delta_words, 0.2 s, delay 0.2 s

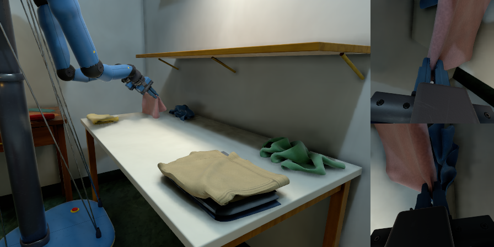R -187 201 1495, 60 69 39, 59 -72 37, 9. L -292 200 1659, 61 70 38, -59 72 -38, 10. Base. Camera 350, 0 25 97, 100 0 0

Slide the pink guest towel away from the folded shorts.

R left 19 down 17 near 12 tipaway 1 tipright 1 close 4 L left 19 down 17 near 12 tipaway 1 tipright 1 close 5 B500500500
